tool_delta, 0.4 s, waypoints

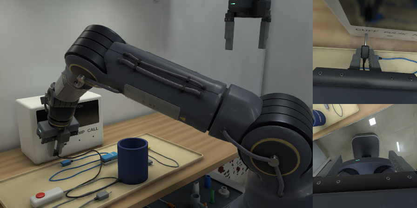R 250 50 821, 0 100 0, 90 0 44, 110. L -319 389 852, -29 90 32, 73 0 68, 17. Base. Camera 447, 0 26 97, 100 -1 0

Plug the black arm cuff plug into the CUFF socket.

R500500500500500500500 L505500502500500500483 B500500500
